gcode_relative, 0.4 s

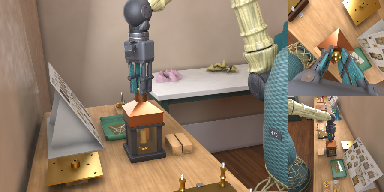R 637 -104 233, 0 0 -100, 59 -81 0, 25. Camera 846 747 462, -24 -93 -28, -97 26 -4

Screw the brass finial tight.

G91 G1 X-0.7 Y0.2 Z-0.1 A0.0 B0.2 C-0.3 S64.7
